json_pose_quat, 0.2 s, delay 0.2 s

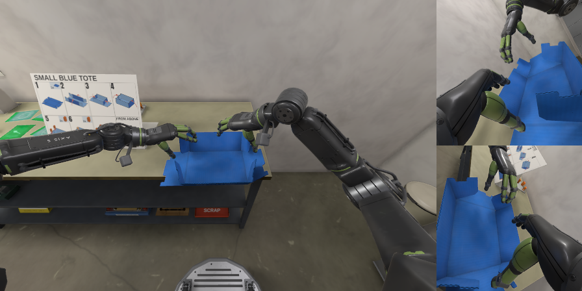R 485 -64 144, 16 1 -99, 51 86 9, 96, tips 15 -22 118, 21 116 118, 4 116 119, -12 117 116, -28 114 96. L 497 130 104, 21 -48 -85, -34 78 -53, 93, tips 15 8 124, 20 -98 127, 4 -102 125, -13 -102 121, -27 -98 106. Base. Head 0 46. Camera 104 1 520, 70 0 -72, 0 -100 0
{"right": {"position": [0.485, -0.064, 0.144], "rotation": [0.076, 0.267, 0.960, 0.027], "gripper": 0.096, "thumb": [0.015, -0.022, 0.118], "index": [0.021, 0.116, 0.118], "middle": [0.004, 0.116, 0.119], "ring": [-0.012, 0.117, 0.116], "little": [-0.028, 0.114, 0.096]}, "left": {"position": [0.497, 0.130, 0.104], "rotation": [0.056, -0.196, 0.942, -0.268], "gripper": 0.093, "thumb": [0.015, 0.008, 0.124], "index": [0.020, -0.098, 0.127], "middle": [0.004, -0.102, 0.125], "ring": [-0.013, -0.102, 0.121], "little": [-0.027, -0.098, 0.106]}, "base": [0.000, 0.000, 0.000], "head": [-0.001, 0.800]}

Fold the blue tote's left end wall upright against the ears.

{"right": {"position": [0.483, -0.027, 0.092], "rotation": [0.072, 0.225, 0.972, -0.008], "thumb": [0.015, -0.022, 0.117], "ring": [-0.012, 0.116, 0.116], "little": [-0.028, 0.113, 0.096]}, "left": {"position": [0.493, 0.167, 0.104], "rotation": [0.101, -0.323, 0.896, -0.286], "gripper": 0.092, "index": [0.021, -0.101, 0.126], "little": [-0.028, -0.102, 0.104]}}
